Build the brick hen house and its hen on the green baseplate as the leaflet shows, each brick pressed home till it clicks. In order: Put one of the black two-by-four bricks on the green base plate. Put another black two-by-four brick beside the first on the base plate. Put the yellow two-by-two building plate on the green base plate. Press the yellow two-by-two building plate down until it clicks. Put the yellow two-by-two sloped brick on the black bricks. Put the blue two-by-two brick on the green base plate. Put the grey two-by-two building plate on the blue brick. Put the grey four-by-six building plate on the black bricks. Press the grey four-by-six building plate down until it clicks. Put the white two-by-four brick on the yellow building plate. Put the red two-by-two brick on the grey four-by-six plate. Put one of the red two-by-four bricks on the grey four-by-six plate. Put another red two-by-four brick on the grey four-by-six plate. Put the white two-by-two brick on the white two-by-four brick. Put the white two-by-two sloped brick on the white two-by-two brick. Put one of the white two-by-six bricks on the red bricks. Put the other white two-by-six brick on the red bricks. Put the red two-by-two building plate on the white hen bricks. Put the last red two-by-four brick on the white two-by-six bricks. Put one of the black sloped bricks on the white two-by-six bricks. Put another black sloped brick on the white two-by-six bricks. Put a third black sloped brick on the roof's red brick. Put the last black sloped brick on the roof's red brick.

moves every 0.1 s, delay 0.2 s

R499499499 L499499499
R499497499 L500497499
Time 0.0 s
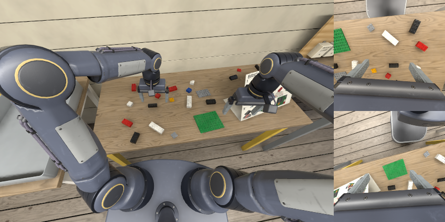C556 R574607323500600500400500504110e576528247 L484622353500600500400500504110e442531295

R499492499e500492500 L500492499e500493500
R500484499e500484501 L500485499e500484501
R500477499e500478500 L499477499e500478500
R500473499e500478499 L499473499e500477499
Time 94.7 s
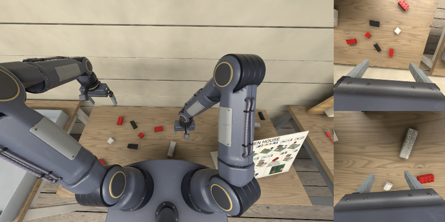C556 R526681334500600500400500495082e546549316 L416630355500600500400500504110e421532287

R559504510500502500500
R562505511500503500500
R564505511500503500500
R563504510500503500500
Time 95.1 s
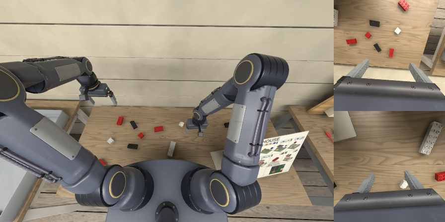C556 R546683337500600500400500496082e558550316 L416630355500600500400500504110e421532287

R564504510501503500500
R564504511501504500500
R564504511500504500500
R563504510500504500500
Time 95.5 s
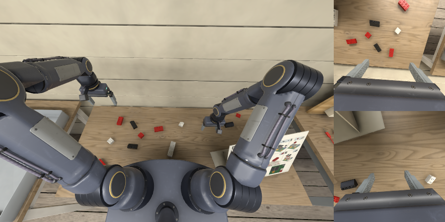C556 R572685341500600500400500501082e579554312 L416630355500600500400500504110e421532287

R563504510500503499500
R563505510500503499500
R563505511500504500500
R562504511501504500500e530524489
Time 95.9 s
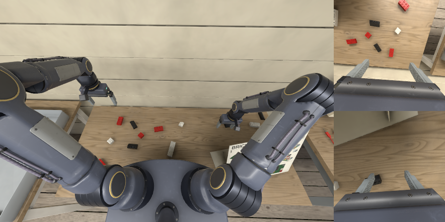C556 R603687346500600499400500507082e599562305 L416630355500600500400500504110e421532287

R562504511501503500500
R562504510501503499500
R563504511500503499500
R563504511500503499500
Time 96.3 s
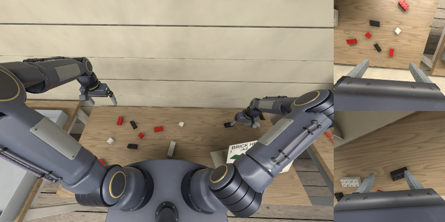C556 R625689350499600500401499511082e608570301 L416630355500600500400500504110e421532287

R560503511501502500500
R554503509
R540502507501501499500
R524500505
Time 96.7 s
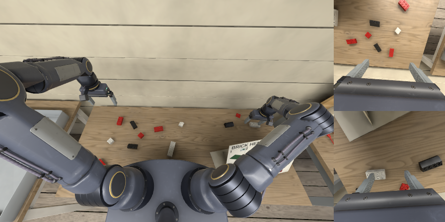C556 R654692354499600500401499515082e617589301 L416630355500600500400500504110e421532287

R512498502
R504499500
hold
hold
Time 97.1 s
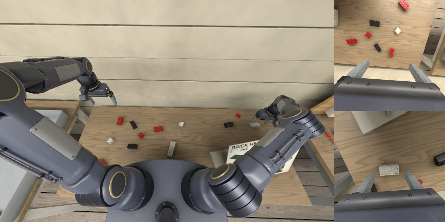C556 R661692355500600500401500515082e617595302 L416630355500600500400500504110e421532287

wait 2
R499498499
hold
R499498500
hold
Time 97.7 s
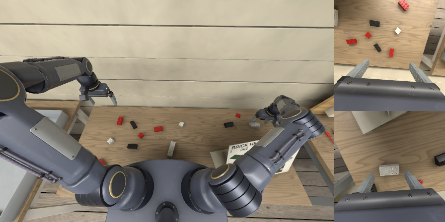C556 R661692355500600500401500516082e617595302 L416630355500600500400500504110e421532287

hold
hold
R500505499
R500512499
R500519498
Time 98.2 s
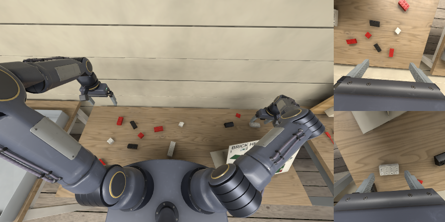C556 R661692356500600500401500516082e617595302 L416630355500600500400500504110e421532287

R500520499
R499517499
R499510499500500500500
R500503499
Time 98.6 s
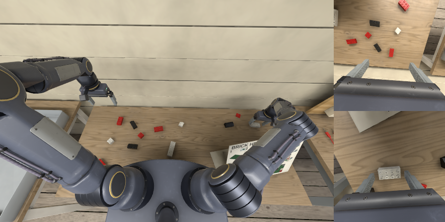C556 R661700355500600500401500516082e617602303 L416630355500600500400500504110e421532287

hold
hold
hold
R499499499500500500460
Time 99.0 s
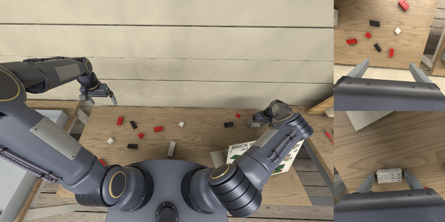C556 R661702355500600500401500516082e617604303 L416630355500600500400500504110e421532287

R499499499500500500460
R499499500500500500460
hold
R499499499500500500460
R500498499500500500460
R500498499500500500490
R499499499500500500490
